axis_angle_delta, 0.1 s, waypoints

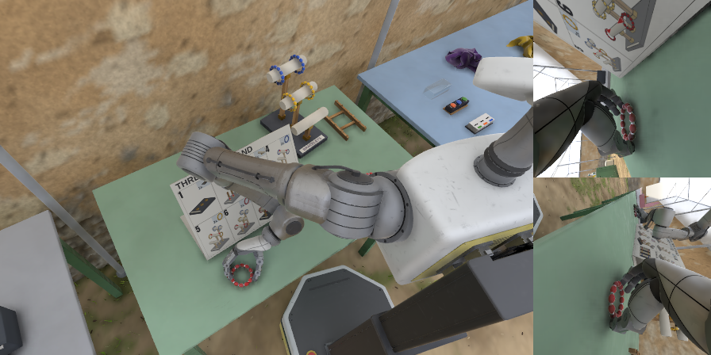R 393 -142 15, 67 20 -71, -20 98 9, 63, tips 12 12 134, 25 95 135, 6 87 135, -11 87 132. L 170 429 15, -63 33 -71, -38 -92 -10, 64, tips 12 -11 134, 24 -95 135, 6 -87 135, -11 -87 132. Base. Camera -146 483 1038, 53 -18 -83, -27 -96 4

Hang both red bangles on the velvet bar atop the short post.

right position: 0.0 0.1 0.7; rotation: 0.50 0.20 -0.84 0.6; gripper: 4.6; thumb: 0.1 1.6 -0.1; index: -0.1 -1.5 0.0; middle: 0.0 -0.2 0.0; ring: 0.0 -0.2 0.0
left position: 0.0 0.1 0.6; rotation: -0.92 -0.38 0.07 0.3; gripper: 4.8; thumb: 0.1 -1.6 -0.1; index: 0.0 1.5 -0.1; middle: 0.0 0.3 -0.1; ring: 0.0 0.2 0.0
base: 0.0 0.0 -0.1
